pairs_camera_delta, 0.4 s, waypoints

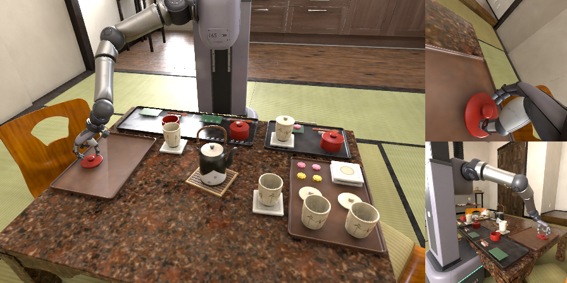R -472 52 1023, 3 81 59, -96 18 -20, 42, tips 12 12 105, 20 66 105, 5 66 106, -8 34 55. Base. Camera 996, -3 -81 -58

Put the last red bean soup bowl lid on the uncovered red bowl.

position x=+0 y=+10 z=+8 rotation rx=+0.0 ry=+0.0 rz=+0.1 grip=+1 thumb thumb_x=+0 thumb_y=+0 thumb_z=+0 index index_x=+0 index_y=+0 index_z=+0 middle middle_x=+0 middle_y=+0 middle_z=+0 ring ring_x=+0 ring_y=+0 ring_z=-1 | base forward=+0 left=+0 turn_left=+0.0
